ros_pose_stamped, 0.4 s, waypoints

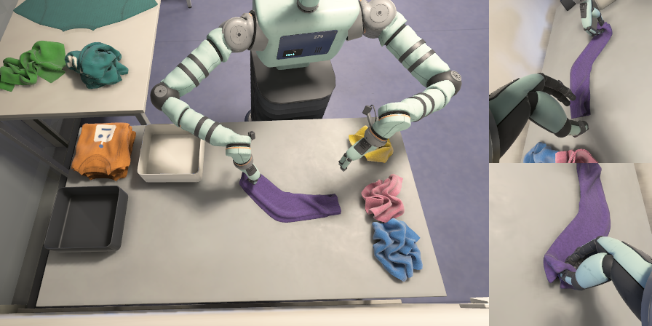R 466 -248 796, -31 -22 -93, 74 56 -38, 0, tips 14 37 102, 18 48 104, 4 50 104. L 517 76 922, -4 7 -100, -50 86 9, 39, tips 12 -14 104, 18 -65 105, 3 -65 105. Base. Camera 888 -284 1797, -42 3 -91, 13 99 -3
right_pose: {position: {x: 0.4659, y: -0.2477, z: 0.7964}, orientation: {x: -0.440, y: -0.877, z: 0.171, w: 0.088}}
right_gripper: {position: 0.0000}
right_thumb: {thumb_x: 0.0142, thumb_y: 0.0367, thumb_z: 0.1021}
right_index: {index_x: 0.0182, index_y: 0.0484, index_z: 0.1042}
right_middle: {middle_x: 0.0036, middle_y: 0.0498, middle_z: 0.1038}
left_pose: {position: {x: 0.5172, y: 0.0760, z: 0.9224}, orientation: {x: 0.258, y: -0.965, z: -0.042, w: 0.011}}
left_gripper: {position: 0.0387}
left_thumb: {thumb_x: 0.0122, thumb_y: -0.0140, thumb_z: 0.1042}
left_index: {index_x: 0.0177, index_y: -0.0652, index_z: 0.1053}
left_middle: {middle_x: 0.0030, middle_y: -0.0653, middle_z: 0.1053}
base: {forward: 0.0000, left: 0.0000, turn_left: 0.000}

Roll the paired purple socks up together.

right_pose: {position: {x: 0.4748, y: -0.2410, z: 0.8049}, orientation: {x: -0.426, y: -0.848, z: 0.282, w: 0.142}}
right_thumb: {thumb_x: 0.0148, thumb_y: 0.0447, thumb_z: 0.0989}
right_index: {index_x: 0.0175, index_y: 0.0407, index_z: 0.1012}
right_middle: {middle_x: 0.0037, middle_y: 0.0479, middle_z: 0.1030}
left_pose: {position: {x: 0.5173, y: 0.0762, z: 0.9223}, orientation: {x: 0.258, y: -0.965, z: -0.041, w: 0.011}}
left_gripper: {position: 0.0386}
left_thumb: {thumb_x: 0.0125, thumb_y: -0.0143, thumb_z: 0.1042}
left_index: {index_x: 0.0177, index_y: -0.0654, index_z: 0.1053}
left_middle: {middle_x: 0.0031, middle_y: -0.0647, middle_z: 0.1052}
base: {forward: 0.0001, left: 0.0001, turn_left: 0.000}
